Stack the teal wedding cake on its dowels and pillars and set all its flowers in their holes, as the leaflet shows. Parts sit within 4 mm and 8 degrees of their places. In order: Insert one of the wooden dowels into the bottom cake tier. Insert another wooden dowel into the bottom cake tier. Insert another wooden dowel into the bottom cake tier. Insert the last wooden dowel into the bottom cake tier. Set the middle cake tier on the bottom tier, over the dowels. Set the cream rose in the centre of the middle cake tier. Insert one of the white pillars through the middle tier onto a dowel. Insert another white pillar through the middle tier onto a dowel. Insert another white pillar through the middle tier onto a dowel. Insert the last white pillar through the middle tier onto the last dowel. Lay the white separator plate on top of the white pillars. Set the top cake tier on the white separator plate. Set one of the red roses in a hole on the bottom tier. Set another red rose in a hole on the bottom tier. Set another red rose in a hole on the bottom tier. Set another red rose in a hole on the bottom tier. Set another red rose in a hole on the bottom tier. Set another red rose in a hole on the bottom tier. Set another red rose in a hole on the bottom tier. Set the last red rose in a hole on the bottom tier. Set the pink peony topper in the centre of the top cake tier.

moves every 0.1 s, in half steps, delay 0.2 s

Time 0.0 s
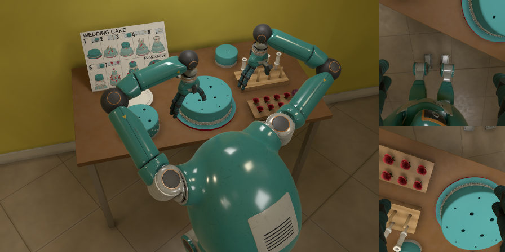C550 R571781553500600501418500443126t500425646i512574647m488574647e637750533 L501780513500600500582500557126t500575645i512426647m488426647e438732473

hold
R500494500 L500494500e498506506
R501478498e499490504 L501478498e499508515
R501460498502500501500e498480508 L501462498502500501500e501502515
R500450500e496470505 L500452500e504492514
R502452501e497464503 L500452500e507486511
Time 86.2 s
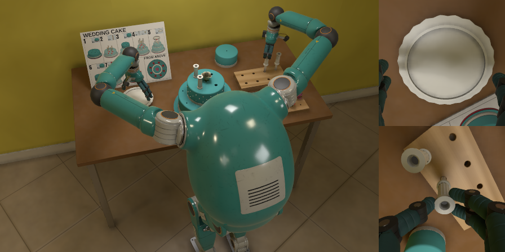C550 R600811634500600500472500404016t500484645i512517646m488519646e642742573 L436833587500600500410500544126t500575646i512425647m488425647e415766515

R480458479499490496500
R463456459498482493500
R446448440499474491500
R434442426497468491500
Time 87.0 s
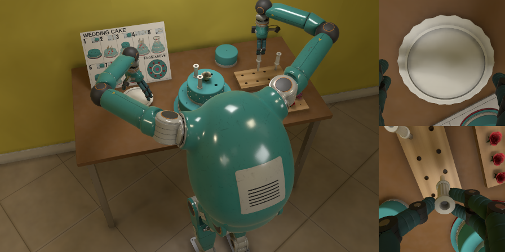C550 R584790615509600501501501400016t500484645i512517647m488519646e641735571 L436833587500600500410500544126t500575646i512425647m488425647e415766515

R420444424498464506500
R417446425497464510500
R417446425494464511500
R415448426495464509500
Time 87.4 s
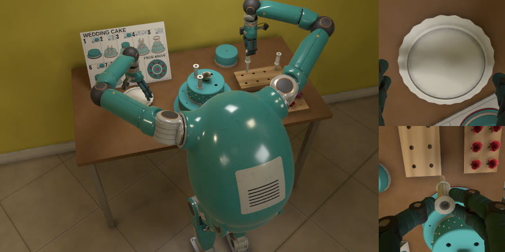C550 R567777598507600503527501404016t500484645i512517647m488519646e635730574 L436833587500600500410500544126t500575646i512425647m488425647e415766515

R410456427496464507500e435466519
R408466428496464505500e425464518
R408484432497466503500e420472518
R416500441497470503500
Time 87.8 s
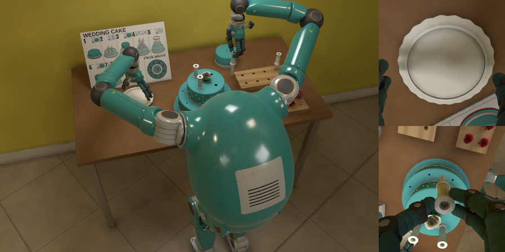C550 R548767581501600501552500415016t500484645i512517647m488519646e623723577 L436833587500600500410500544126t500575646i512425647m488425647e415766515

R438508459499478502500
R463508478499488502500
R484506491499494502500
hold
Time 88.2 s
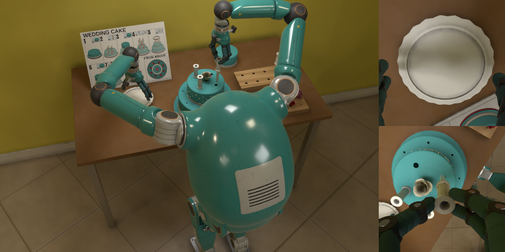C550 R533767570501600501568500427016t500484645i512517647m488519646e607719581 L436833587500600500410500544126t500575646i512425647m488425647e415766515

R500500500
hold
R499502502
R504510506496500499500
R507518511492500498500
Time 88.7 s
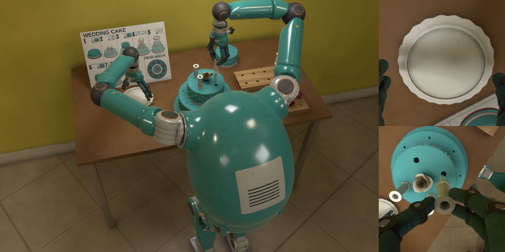C550 R531767570500600500569500428016t500484645i512517647m488519646e605719581 L436833587500600500410500544126t500575646i512425647m488425647e415766515

R506526508
R501532503
R500540500
R500548500
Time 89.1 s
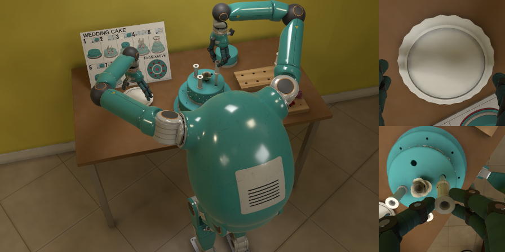C550 R532772571501600497569497428016t500484645i512517647m488519646e606721583 L436833587500600500410500544126t500575646i512425647m488425647e415766515

R500552500
R500550500e498514506
R500542500
R500530500
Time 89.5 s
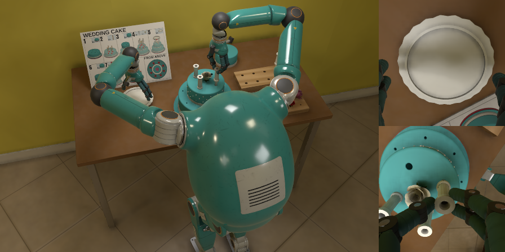C550 R532782571501600497569497428016t500484645i512517647m488519646e606725585 L436833587500600500410500544126t500575646i512425647m488425647e415766515

R499518502
hold
hold
hold
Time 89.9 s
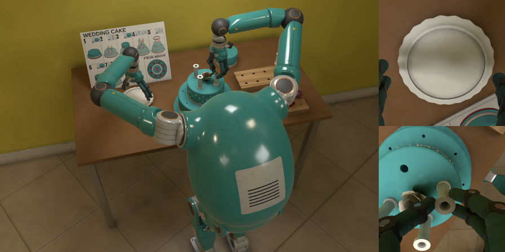C550 R532788571501600497569497428016t500485645i512517647m488519646e606727585 L436833587500600500410500544126t500575646i512425647m488425647e415766515

Rt500504499i500496499m500496499
R501500503t500501500i500499500m500499500
R501498503t500498500i500502500m500501500
R499496502t500497500i500503500m500503500
R499486502t500496500i500504500m500504500
R501478503500502500500t500493500i500505500m500505500
R512476508500506500500m500505500
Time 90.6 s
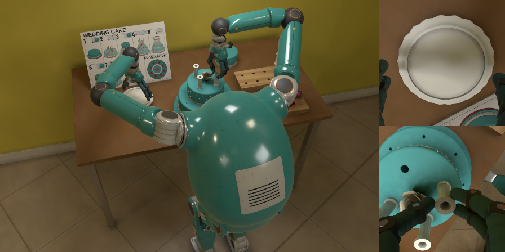C550 R532787571501600497569497428021t500482645i512519647m488522647e606727585 L436833587500600500410500544126t500575646i512425647m488425647e415766515

R525480519500510500500m500502500
R550482539501520498500t500498500m500498500
R574484558501530498500
R590490571502538501500m500498500e588508468
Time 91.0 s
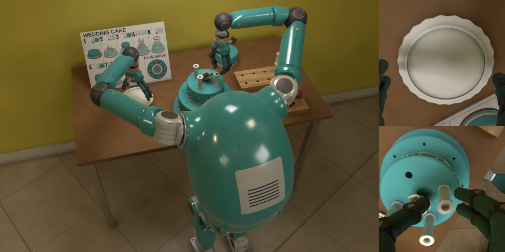C550 R536782574501600497565497424031t500476645i512523647m488526647e609726584 L436833587500600500410500544126t500575646i512425647m488425647e415766515

R597496576502542501500e588508461
R599502576503542499500
R597512576501542498500
R596526575501542498500
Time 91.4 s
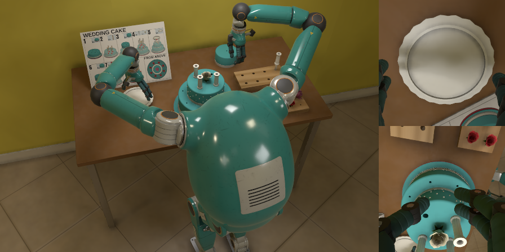C550 R555780589499600498540498409031t500476646i512523647m488524647e627728578 L436833587500600500410500544126t500575646i512425647m488425647e415766515

R594536573501542498500
R592544572503544499500
R592550572503544499500
R592550572503542499500
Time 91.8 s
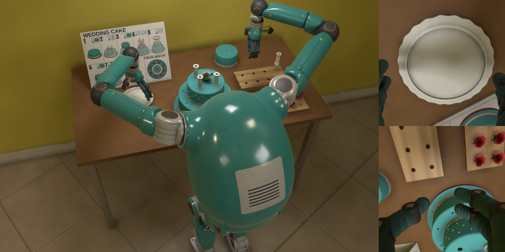C550 R576786606499600498510498400031t500476646i512523647m488524647e641733571 L436833587500600500410500544126t500575646i512425647m488425647e415766515

R592546572503542499500
R593544570501542498500
R591542569501540498500e502506501
R586538566503538499500
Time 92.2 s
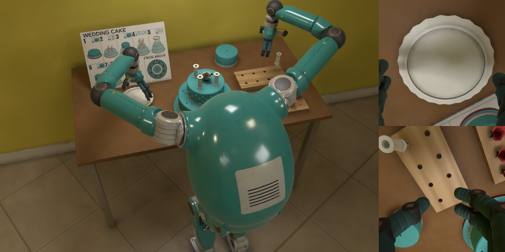C550 R596797621499600499477499403031t500476646i512524647m488524647e647738567 L436833587500600500410500544126t500575646i512425647m488425647e415766515

R575532560503534497500
R555526543503526499500
R533518528503516499500
R515508513
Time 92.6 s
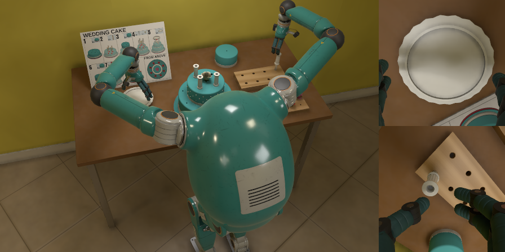C550 R613805635500600499452499412031t500476646i512523647m488524647e647740568 L436833587500600500410500544126t500575646i512425647m488425647e415766515

R503502503
R500500500500500500500
hold
hold
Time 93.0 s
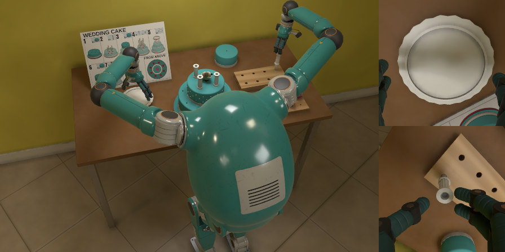C550 R616806637500600500448500415031t500476646i512523647m488524647e646741569 L436833587500600500410500544126t500575646i512425647m488425647e415766515

R496512499
R496526501t500504500i500495500m500495500
R497534501t500505500i500494500
R500530500t500505500m500495500
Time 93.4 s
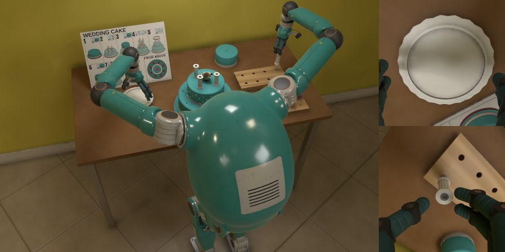C550 R616808637500600500448500415031t500476646i512523647m488524647e646741569 L436833587500600500410500544126t500575646i512425647m488425647e415766515

R500518500t500505500i500494500m500495500
Rt500505500i500494500m500495500
Rt500502500i500494500m500495500
R500500500t500502499i500498499m500498499
